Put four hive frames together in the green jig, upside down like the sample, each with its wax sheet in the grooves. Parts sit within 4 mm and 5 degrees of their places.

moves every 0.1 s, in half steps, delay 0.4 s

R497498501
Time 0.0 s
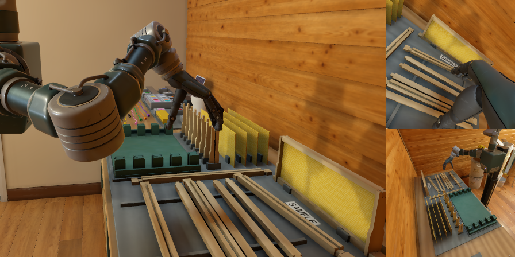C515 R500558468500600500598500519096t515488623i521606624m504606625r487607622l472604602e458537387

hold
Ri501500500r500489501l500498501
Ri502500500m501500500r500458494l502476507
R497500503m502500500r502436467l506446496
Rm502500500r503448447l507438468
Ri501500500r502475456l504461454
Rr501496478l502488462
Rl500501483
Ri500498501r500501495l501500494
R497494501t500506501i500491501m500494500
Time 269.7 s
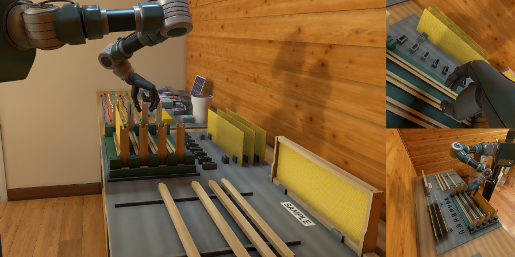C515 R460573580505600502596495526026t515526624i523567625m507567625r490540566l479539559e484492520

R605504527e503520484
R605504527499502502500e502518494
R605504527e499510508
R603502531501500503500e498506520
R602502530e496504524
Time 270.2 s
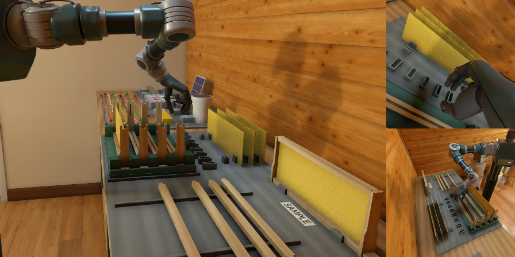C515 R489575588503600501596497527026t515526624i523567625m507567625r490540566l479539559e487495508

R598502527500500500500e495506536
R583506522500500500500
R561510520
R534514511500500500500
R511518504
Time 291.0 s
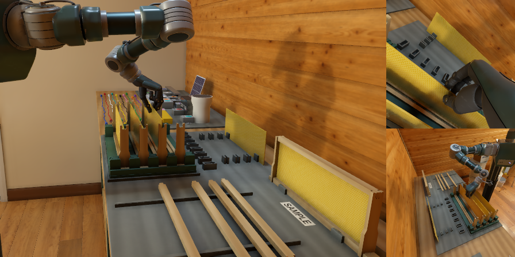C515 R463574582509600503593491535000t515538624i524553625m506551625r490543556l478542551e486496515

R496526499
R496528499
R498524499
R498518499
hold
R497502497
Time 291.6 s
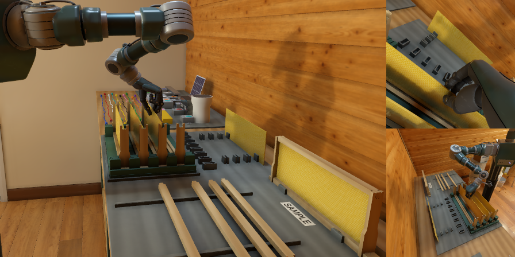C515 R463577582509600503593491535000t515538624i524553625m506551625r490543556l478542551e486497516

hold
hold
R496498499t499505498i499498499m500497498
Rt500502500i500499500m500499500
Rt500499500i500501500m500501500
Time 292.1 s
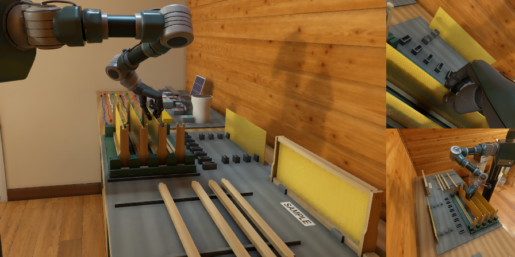C515 R463581582509600504593491535000t515538624i524553625m506551625r490543556l478542551e485499517

Rt500499500i500501500m500501500
Rt500498500i500502500m500502500
Rt500497500i500503500m500503500
Rt500494500i500506500m500507500r500499501l500499501
R498496499t500489500i500511500m500513500r500500503
R498488499t500492500i500510500m500512500r500498506l501499503
R498476499i500507500r500499503l501498506
R499462497r501497504e503478484
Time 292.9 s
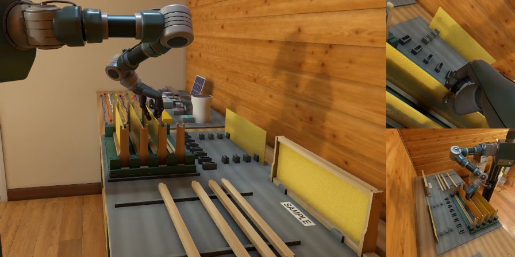C515 R463581582509600503593491535005t515535624i524556625m506554625r490543556l478542551e485499517

R504452499r500498503l500500503
R522462505l501500502
R541482511499502502500r500500502
R565496519
R585502523497502503500r500501501l500500501
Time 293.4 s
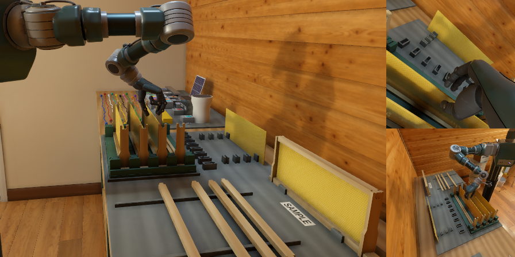C515 R463575582509600504593491535026t515526624i524567625m506567625r490540562l478539557e486497515

R595506524499504504500r500501501e504500474
R597506525499504502500e502500486
R599506525499504502500r500500501e501498492
R599506525
R599502525499502502500
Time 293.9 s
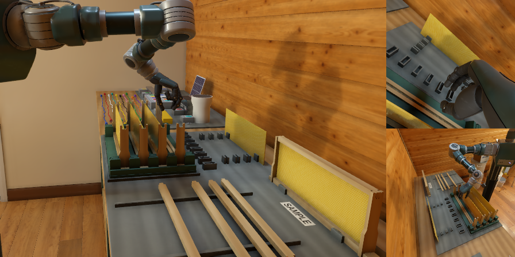C515 R480572587506600502594493533026t515526624i524567625m506567625r490540565l479539559e487495508

R599504525499504502500
R599504525499504502500
R598504527e495504536
R596504527501502503500e492504544
R596502527501504503500
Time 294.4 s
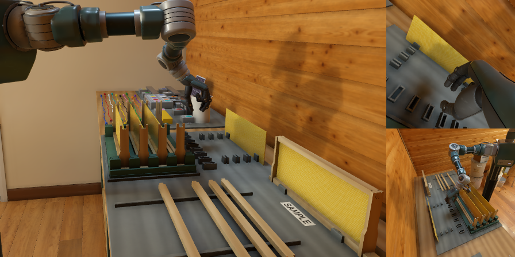C515 R507574594504600501595496530026t515526624i524567625m506567625r490540566l478539559e487496507

R595504524499504502500
R589504524499502502500
R573506521499502502500
R554510515
R527516507
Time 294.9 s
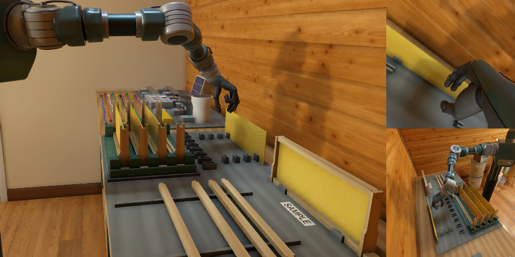C515 R535575601501600500596499528026t515526624i524567625m506567625r490540566l478539559e485497517

R508518501
R499512497
R494504498
hold
hold
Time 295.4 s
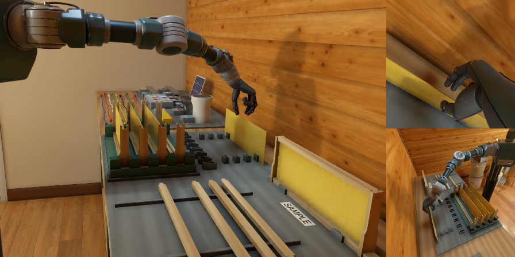C515 R551578605500600500596500526026t515526624i524567625m506567625r490540566l478539559e480505532

hold
hold
R493496496
hold
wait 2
R496504499t500503500i500497500m500497500
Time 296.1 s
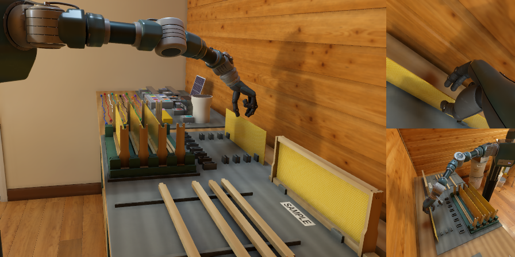C515 R551580606500600500596500526026t515526624i524567625m506567625r490540566l478539559e480507533

R501514498500502500500t500506500i500495500m500495500
R501524496i500495500m500495500
R501530496t500505500i500495500m500495500
R499528497t500505500i500495500m500495500
R495520496t500505500i500495500m500495500
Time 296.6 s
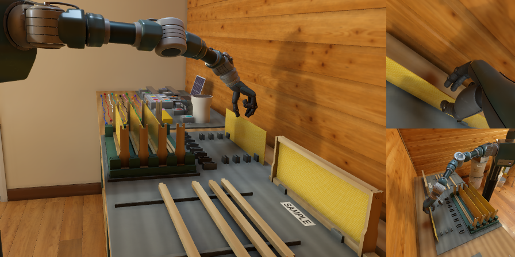C515 R551580605500600500596500526023t515527624i524566625m506566625r490540566l478539559e480507533

Rt500505500i500495500m500495500
Rt500505500i500494500m500495500
R494496498t500505500i500494500m500495500
Rt500505500i500495500m500494500
R494498498t500503499i499498499m500499499
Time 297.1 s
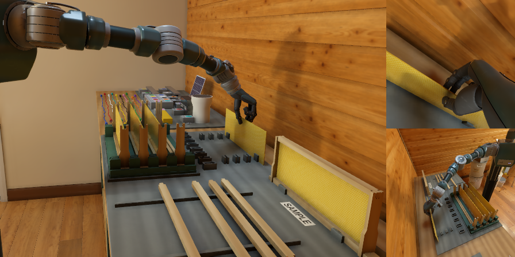C515 R552587605500600500597500526007t515535625i524558626m506558626r490540566l478539559e478513536

R495496496t501509497i498496498m500497498r500500498l501500499
R495488496t502515494i498494497m500495496r500500497l501500497
R495472496t502516494i498493497
R491450495i498491497m500492496r500500497
R483434495r500500497l500500498e513454479
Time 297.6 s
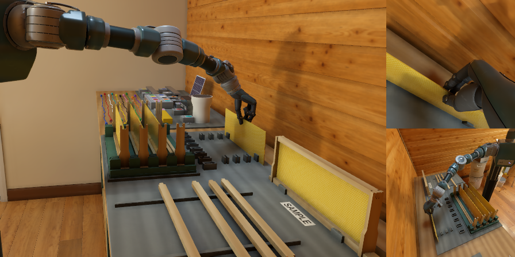C515 R552587605500600500597500526000t515538625i524553626m506553626r490540566l478539559e478513536

R464434488l500500498
R438442482501498498500m499493497r500500497l500500498
R417446476r500500497l500501498
R405446474501498498500
R402446473501498496500r500501498l500501498
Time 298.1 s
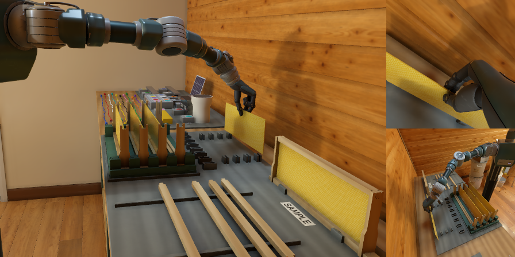C515 R549576605500600500597500525000t515540624i524553626m507553625r490540561l479540555e481503530

R401446475e507470446
R401446475499500497500
R401446475499498497500t502515494r499501499l500501498
R400448472
R400450472500498500500
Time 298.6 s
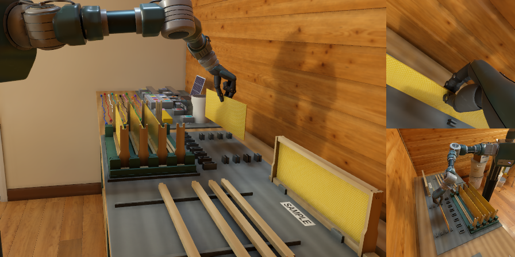C515 R528563599503600501596497527000t515540624i524553626m507553625r490540558l478541553e486494513

R397452473501498498500r500501499e497482482
R397456473e497482491
R401462475499500497500
R409470477499500497500
R428482483
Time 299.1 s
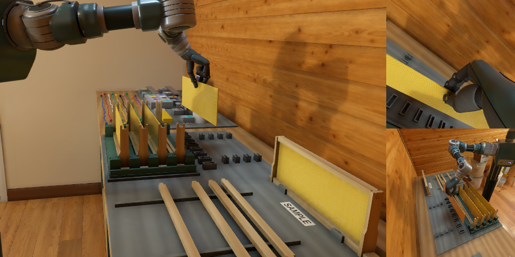C515 R502550592505600502596494528000t515540624i524552626m507553625r490541557l478542551e486489502

R449492488
R473504493
R487512496
R494510498500498500500
hold
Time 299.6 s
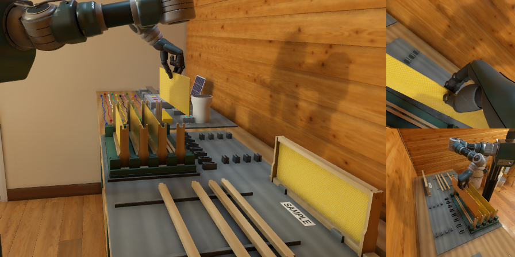C515 R480542586508600502596492529000t515540624i524552626m507553625r490542556l478542551e486485502

hold
hold
hold
hold
R498500499
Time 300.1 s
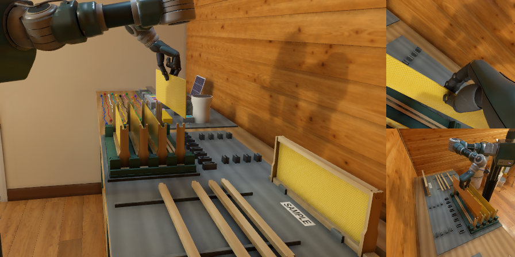C515 R478544586507600502595492529000t515540624i524552626m507553625r490542556l478542551e486485503

hold
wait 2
R496500499500502500500
R496500499502506501500
R496502499502508501500
R495502496502508501500
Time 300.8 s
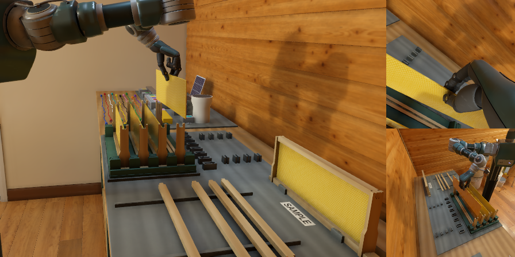C515 R478544586507600502595493529000t515540624i524552626m507553625r490542556l478542551e486485503

R495502496502506501500
R497500497502504501500
hold
R496498499
Ri498493497m498492496r500501500
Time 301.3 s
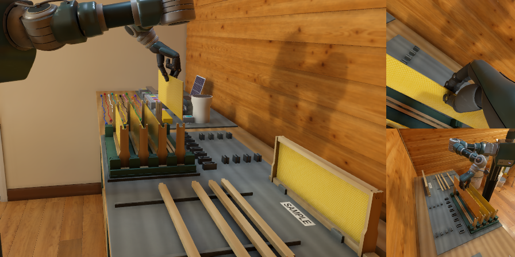C515 R478545586507600503597493524000t515540624i524552626m507553625r490542556l478542551e486486504

hold
R496500499
R496504499t503515495m500493497
R496510501e499498502
R496518501e498498506
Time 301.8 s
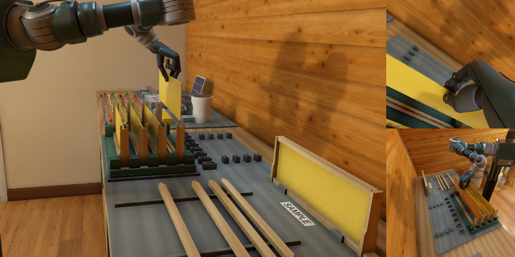C515 R478545586506600504597493523000t515540624i524553626m506553625r490542556l478542551e486486504

R496522499
R497522497
R497524497
hold
hold
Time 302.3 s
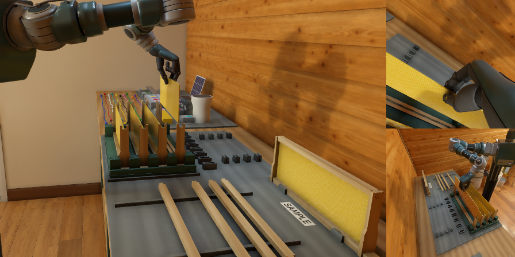C515 R478548586506600504597493523000t515540624i524553626m506553626r490543556l478542551e485485505

R497512497497500501500
hold
hold
R497506497
R497498497
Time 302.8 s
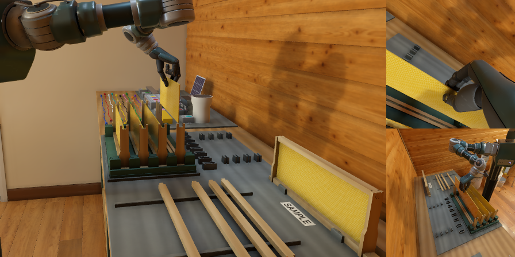C515 R478550586507600504597493523000t516541624i524553626m506553625r490543556l478542551e486486505

R499486497
R497472497
R495468496t501515494m499492496
R494476498
R496488499
hold
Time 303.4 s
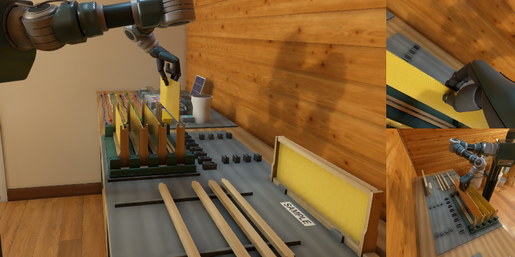C515 R478548586506600503597493523000t516540624i524553626m507553626r490543556l478542551e486486505

hold
hold
hold
R496500499503498499500
R496502499504496499500
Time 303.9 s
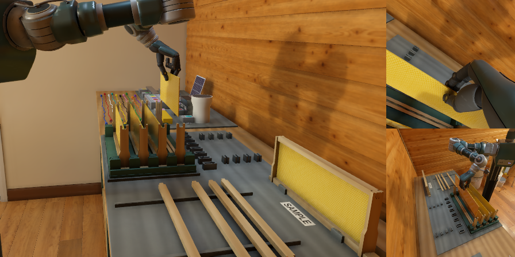C515 R478544586506600503597493523000t516540624i524553626m506553626r490543556l478542551e485485504

R497510497504496499500
R499514497504496499500
R496518499
R496518499
R496512499
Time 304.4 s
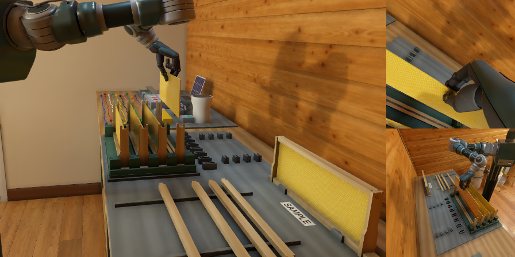C515 R478545586506600505597493524000t516540624i524553626m506553626r490543556l478542551e486485503

Rt500514494i499493497m499493496
hold
hold
R497506497
R497514497
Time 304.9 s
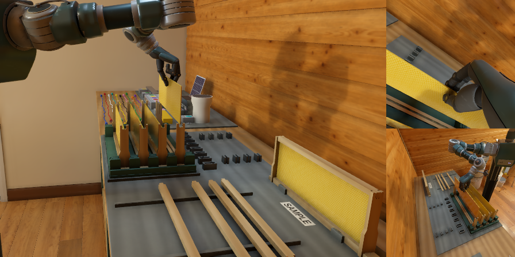C515 R478549586506600507596492526000t516540624i524553626m506553626r490543556l478542551e486488502

R497518497
R496516499
R496510499
hold
hold
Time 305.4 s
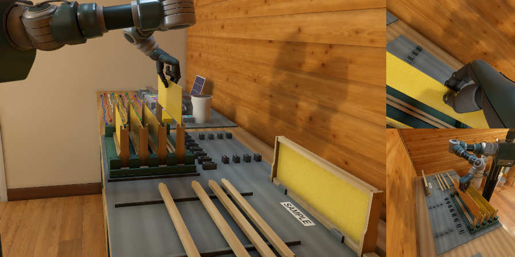C515 R478551585506600507596492526000t515540624i524552625m505553625r490543556l478542551e486488502

hold
R496506499t500513496i498495498m500495497e501496498
R498518499t500511497m500495498
R498536499t500510497i499495499m500496498
R496552499
R496560499t500509497
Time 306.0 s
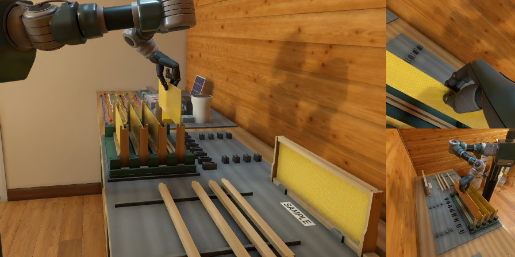C515 R478553585506600507596492526000t515540624i524552625m505553625r490543556l478542551e486489503

R496560499i498495498e504532508
R497550497t499508497
R499538497i499496498m500496498
R496524499
R496518499
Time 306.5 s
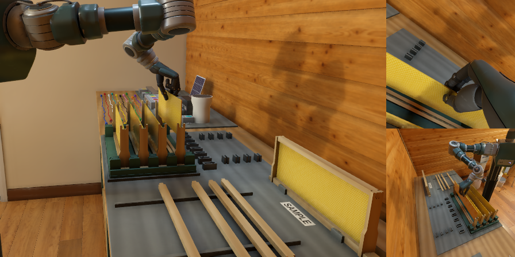C515 R478564585506600507596492526000t515540624i525553626m506553625r490543556l478542551e487492506

R496514499
R498512499
R499510497t500508498
hold
hold
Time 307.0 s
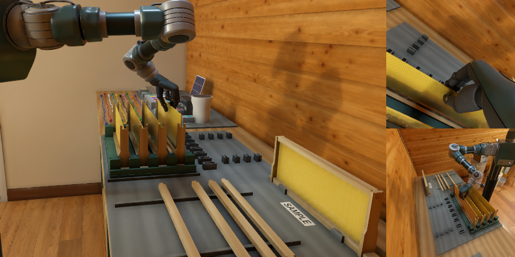C515 R478573585506600507596492526000t515540624i525553626m506553625r490543556l478542551e487496508

hold
R497500497
R497496497
hold
hold
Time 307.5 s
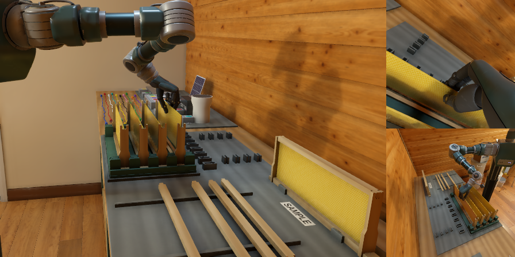C515 R478574585506600507596492526000t514539625i525553625m506553625r490543556l478542551e487497508

hold
Rt502518493i497491497m500492497r500500501l501499502
Rt504532484i495485493m499486492r500500502
Rt506540476i494479490m498481488r500500501
R496496499i495479489m498481488r500500499l500501500
Ri496478489m497480488l500501499
R498492499
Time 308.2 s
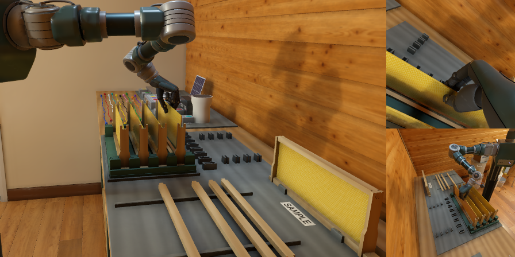C515 R478574585506600507596492526000t515540625i525553626m506553625r490543556l478542551e487497508

R498488499l500500499
R496486499
R496484499
R496482499
R496480499
R496480499
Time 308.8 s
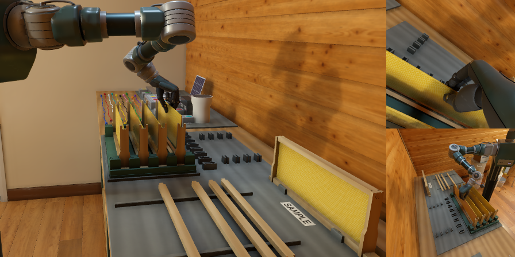C515 R478574585506600506596493526000t515541624i523552626m507552625r490542557l478542551e487497508

R498482499
hold
hold
hold
hold
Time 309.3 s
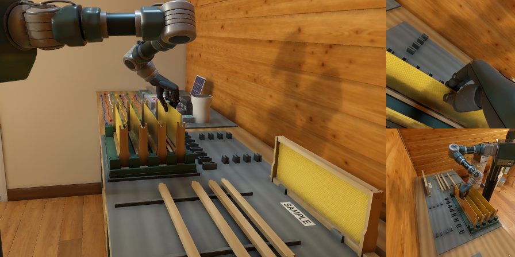C515 R477573585506600506596493526000t515541624i523552626m507552625r490542556l478542551e487497507

hold
R496506499
R497506497
R497504497
Rt507540476i495480489m498480487r499501499
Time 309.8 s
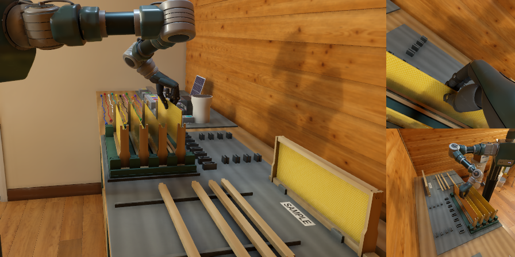C515 R478571585506600507596492525000t515541624i523552626m507552625r490542556l478542551e487496507

hold
hold
R496488499
R496476499t506533482i496483492m499484490
R498458499t505528486i497486494m499487492
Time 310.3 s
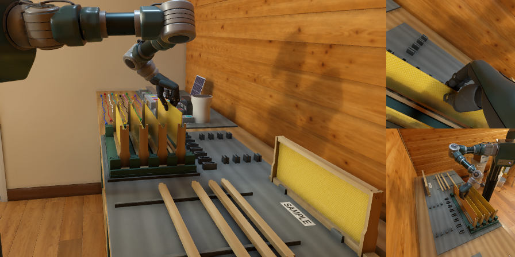C515 R478572585506600507596492526000t515541624i523552626m506552625r490543556l478542551e487496507

R498444499t504524489i498488495m499488493e498478487
R496434499t503522491i498489496
R496432499t502520492i497491496m497488493
R496434499t502519493i497492497m502493496
R496438499t502518493m502495497
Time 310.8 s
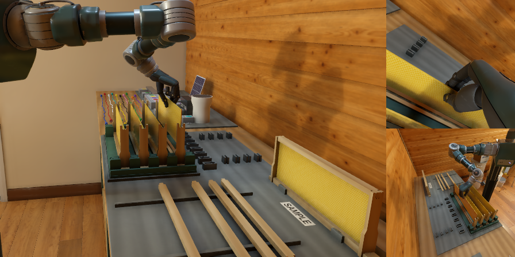C515 R478568585506600507596492526000t515541624i523552626m507552625r489543556l478542551e487495505

R496452499t502517493m500493496
R498468499t501516494i497492497m499491496
R498484499t501515494m500492496
hold
R496498499
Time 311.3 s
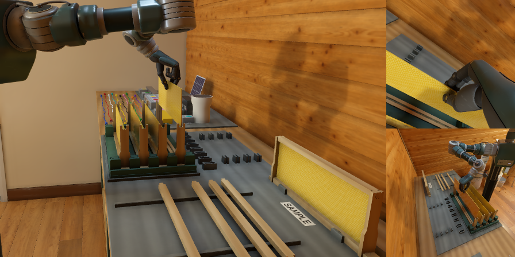C515 R478551585506600507596492526000t516540624i525553626m506553625r489543556l478542551e486490502

hold
hold
hold
R496496499
R496494499
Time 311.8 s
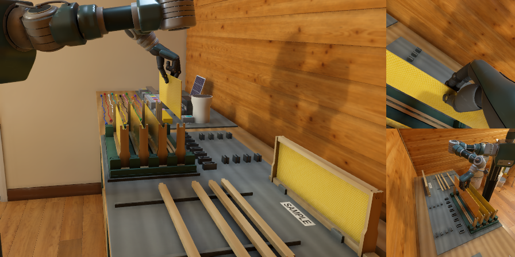C515 R478546585506600507596492526000t516540624i524553626m506553625r489543556l478542551e486489501

R496494499
hold
hold
R495500509
R493502517497498501500
R493504517
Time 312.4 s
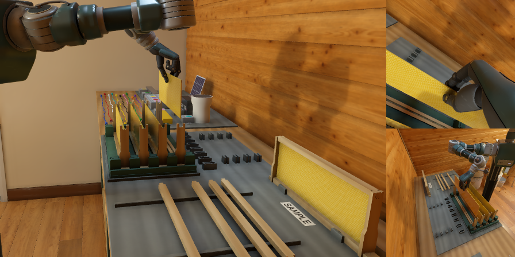C515 R478546585506600507596492526000t516540624i524553626m506553625r489543556l478542551e486489501

R494504513498500499500
R496510505
R497516501e501498504
R498518499
R496516499
R497510497
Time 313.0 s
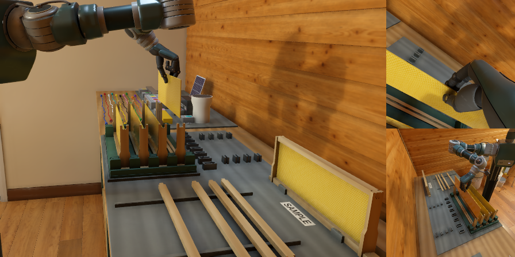C515 R477547589506600505596493526000t516540624i524553626m506553625r489543556l478542551e486488505

R497500495
R498498493
R498498493
R498498493t500515495
R498496493
